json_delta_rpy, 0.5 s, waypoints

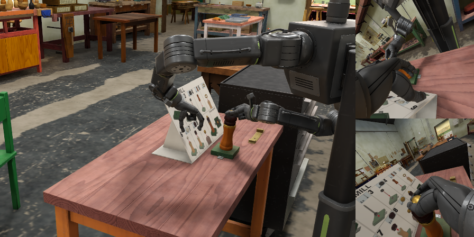R 400 104 177, 76 53 -37, 57 -82 0, 1, tips 15 27 103, 14 43 102, 5 39 51, -8 37 47, -18 35 43. L 384 300 152, -10 -8 -99, 38 92 -11, 50, tips 12 -8 105, 20 -70 105, 5 -71 105, -8 -34 56, -18 -33 51. Base. Camera -707 1139 690, 77 -54 -34, -57 -82 4

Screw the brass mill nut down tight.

{"right": {"position": {"x": -0.2, "y": -0.3, "z": 0.1}, "grip": 0.28, "thumb": {"thumb_x": -1.5, "thumb_y": -11.9, "thumb_z": 1.8}, "index": {"index_x": -1.5, "index_y": 19.8, "index_z": 2.5}, "middle": {"middle_x": 0.0, "middle_y": -2.5, "middle_z": 8.8}, "ring": {"ring_x": 0.0, "ring_y": -1.9, "ring_z": 4.7}, "little": {"little_x": 0.0, "little_y": -1.5, "little_z": 3.6}}, "left": {"position": {"x": -0.2, "y": 0.1, "z": 0.1}, "thumb": {"thumb_x": 0.2, "thumb_y": 0.4, "thumb_z": 0.0}, "index": {"index_x": 0.0, "index_y": 0.6, "index_z": 0.1}, "middle": {"middle_x": 0.0, "middle_y": -0.1, "middle_z": -0.1}, "ring": {"ring_x": -0.1, "ring_y": 0.2, "ring_z": -0.4}, "little": {"little_x": 0.2, "little_y": 0.0, "little_z": 0.1}}}
